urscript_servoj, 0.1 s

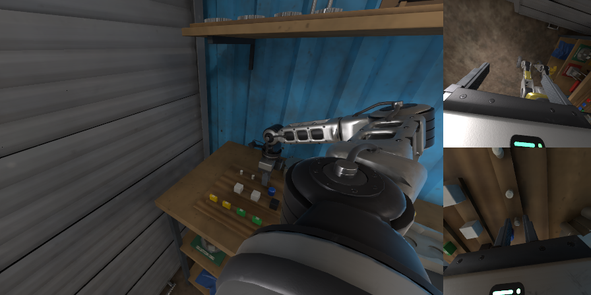R joints 84 113 -109 98 -91 66 -15, 196 -590 41, 0 0 -100, -1 -100 0, 24. L joints -9 127 29 112 130 -90 35, 340 300 354, 0 0 -100, 0 -100 0, 110. Torso joints 461. Base. Head -58 32. Camera 88 -76 506, 45 -72 -53, -85 -53 0
servoj([1.4625, 1.9787, -1.8992, 1.7182, -1.5908, 1.1437, -0.2559]) # right
rq_move(199) # right
servoj([-0.1489, 2.2198, 0.5069, 1.9609, 2.2771, -1.5770, 0.6120]) # left
rq_move(0) # left
set_torso([0.461])
set_base([0.000, 0.000, 0.0000])
set_head([-1.0129, 0.5591])

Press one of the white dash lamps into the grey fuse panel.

servoj([1.4619, 1.9769, -1.9020, 1.7167, -1.5911, 1.1384, -0.2555]) # right
set_head([-1.0108, 0.5590])
